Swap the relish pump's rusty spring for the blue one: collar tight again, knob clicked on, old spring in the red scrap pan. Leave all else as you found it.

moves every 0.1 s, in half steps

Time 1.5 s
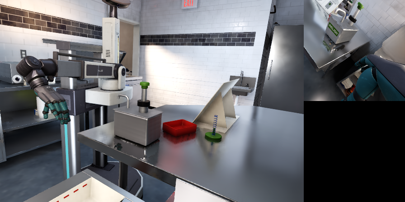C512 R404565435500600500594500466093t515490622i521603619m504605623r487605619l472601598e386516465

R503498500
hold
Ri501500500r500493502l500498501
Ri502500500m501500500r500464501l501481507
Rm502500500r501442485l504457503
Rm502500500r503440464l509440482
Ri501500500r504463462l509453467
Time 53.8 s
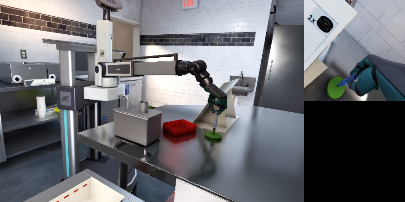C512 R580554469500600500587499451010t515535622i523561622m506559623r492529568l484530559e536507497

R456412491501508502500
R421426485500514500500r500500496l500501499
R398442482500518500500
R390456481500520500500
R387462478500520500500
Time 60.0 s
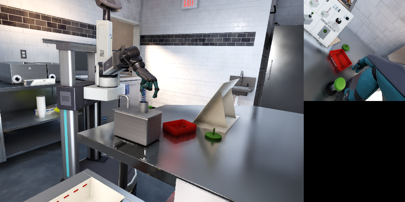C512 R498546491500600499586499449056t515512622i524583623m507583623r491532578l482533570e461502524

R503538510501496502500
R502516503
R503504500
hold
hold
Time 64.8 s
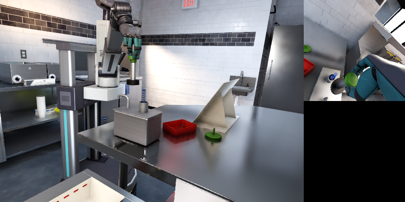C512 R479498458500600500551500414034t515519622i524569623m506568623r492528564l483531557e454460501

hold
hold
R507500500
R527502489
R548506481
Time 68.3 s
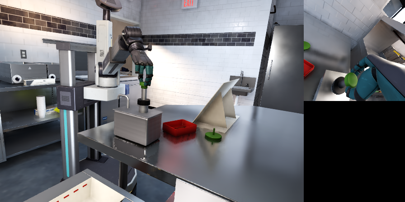C512 R492524452500600500551500414038t515517622i524571623m506570623r492528565l482531556e466482496

Rt500498500i500503500m500503500r501500500
Rt500494500i500508499m500509499r500500503l500500502
Rt500493500i500511499m500511499r500499505l500501505
Rt500492500i500512500m500511500r499502508l500500506
Rt500492500i500510500m500510500r500501506l500501509
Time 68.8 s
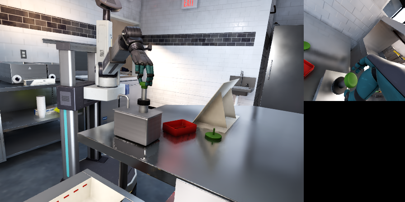C512 R492524452500600500551500414057t515510621i524582623m507582623r492528570l482531561e466482496

Rt500496500l500501505
Rt500499500r500501503
Rt500502500r500501503l500501502
Rl500501503
Rr499501503l500500505
R502504499506490495500
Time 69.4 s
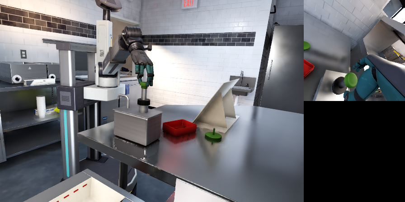C512 R492524452500600500551500414066t515507622i524588623m507588623r492530577l482532569e466482496

R500508500516474488500l500500502
R500514497530456480500
R499520496539442472500
R500522493543432467500
R500522493546428465500t500499500i500499500m500499500
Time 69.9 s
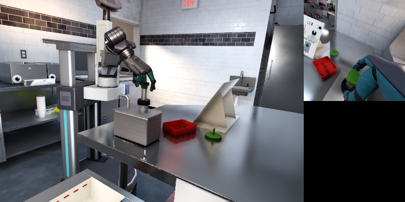C512 R492530453514592536588506452066t515507622i524588623m507588623r491531579l482532570e454487473

R500540493541438471500t500500501i500498500
R501564494528454481500t500505500i500496500m500496500r500500497l501500499
R504568499517470489500t500501500i500500501m500499500r500500499l500500501
R504556502508486497500
R504534502502494499500
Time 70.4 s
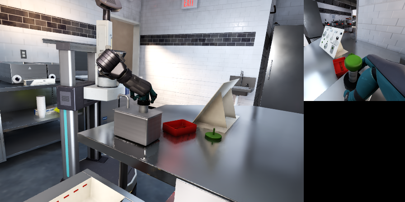C512 R492544452510582557598500482063t515508622i524587623m507586623r491531578l481532570e453507451

hold
hold
Ri500503499m500499500
Rt500503500i500499500m500496500
Rt500507500i500495500m500492500
Rt500510500i500491500m500490500
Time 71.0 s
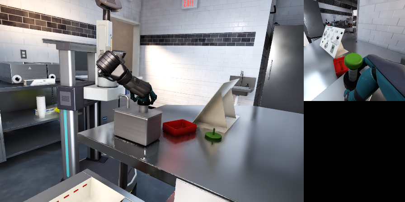C512 R492545452510582556599500483058t515511622i524586623m506582623r491531578l481532571e454508450

Rt500510500i500490500m500489500
R501500502t500502501i500491500m500501500
Rt501504499i499499500m500496499l501500500
Rt502519496i499493500m499488497r500499496l502500497
R501500502500502500500t503532490i498485498m499480494l502499496
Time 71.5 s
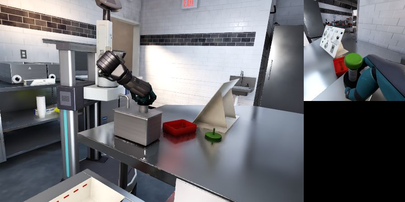C512 R492545452510582556599500483049t515516622i524580623m506580623r491531577l482532569e454508450

R500500503500524500500t503533490i498482498m499479494r501499496
R498500504501552502500t503535488i498481497m500477493r501499496l502500496
R496500505501578502500m500478494r500499496l502500496
R495502506498596501500r500499496l501500496
R494502509498606501500r500499496l501499496
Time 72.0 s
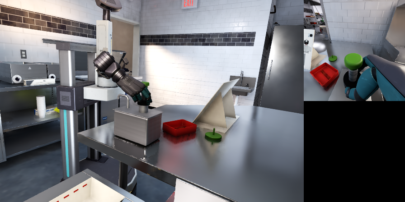C512 R492545452538582544575501434047t515516622i524578623m507578623r492529572l484531563e445509471

R497502510498608501500
R499502511498606501500r500499496l500500497
R501504512500606503500
R503504510500604503500r500500496l500500498
R504504509498600501500
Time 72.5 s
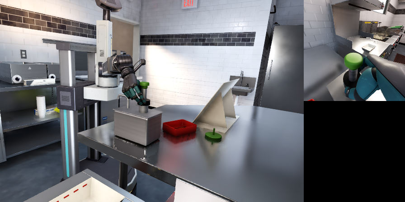C512 R492545453555582487476501403047t516516622i524578623m507578623r492528567l483530558e456509508

R507504510498600501500
R508502507498602501500r500500497l500501499
R509502506498606501500
R511502504498608501500
R511500501500608503500
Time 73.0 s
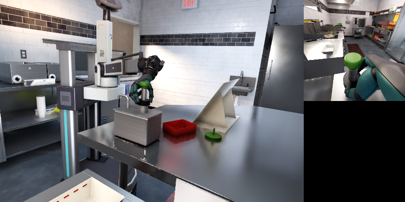C512 R492545453526582448410501456047t516516622i524578623m507578623r492528564l483531556e488509514

R510500500501608502500t501537487r500501498l501500501
R512500499501598502500
R510500497501582502500
R506500498501558502500t501519496i499492500m500489498r500500499
R503500498501530502500t501500500i500499500m500499500r500499500l499500500
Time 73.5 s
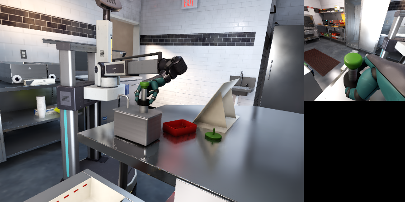C512 R493545453479582447407500538048t515515622i524578623m506579623r493529564l483531556e514509493

Rt501499500i500501500m500500499l499500500
Rt501499500m500500499l500500499
Rm500500499l501500500
Rt501499500i500501500m500501500
R501500502500484500500t501495500i500505500m500504501r500501501l500500501
R498500501500456500500t500493500i500507500m500508501r499501505l500500506
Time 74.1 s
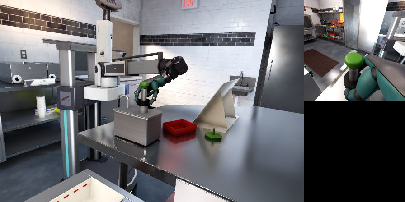C512 R493545453480582446406500535055t516512622i524581623m506582623r493528564l483531556e514509493

R494500502500430500500t500496500i500505500r499500506l500500510
R492500503500410500500t499500500i500501500m500502500r499502509l500500506
R493498500499398498500t499502500m500498500l500501507
R493498498499394498500t500502500r500502505l500501506
R493500498500392500500r500501503l500501506
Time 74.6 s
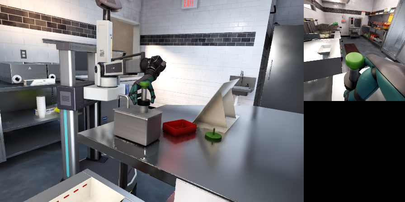C512 R492545453521582448407501463062t515509622i524585623m506586623r492530574l482531566e488509514

R495500496502392499500r500501502l500501502
R496498495500394497500l500501502
R495496494498400497500
R497496492498400497500
R500498490499396496500
